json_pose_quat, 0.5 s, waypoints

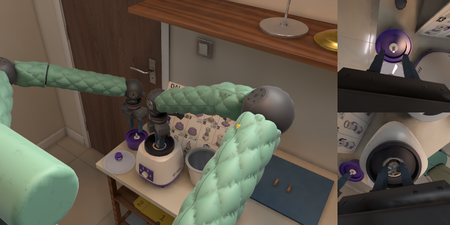R 696 202 166, 0 0 -100, -49 -87 0, 29. L 760 400 100, 0 0 -100, 4 -100 0, 42. Base. Camera -12 -413 1039, 62 50 -61, 63 -78 0
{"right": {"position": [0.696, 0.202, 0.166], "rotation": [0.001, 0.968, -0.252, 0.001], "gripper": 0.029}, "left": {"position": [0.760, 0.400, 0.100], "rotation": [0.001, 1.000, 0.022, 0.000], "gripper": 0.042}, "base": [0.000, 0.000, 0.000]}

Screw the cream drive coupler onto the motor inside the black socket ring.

{"right": {"position": [0.695, 0.202, 0.166], "rotation": [-0.002, 0.832, -0.555, 0.000], "gripper": 0.019}}
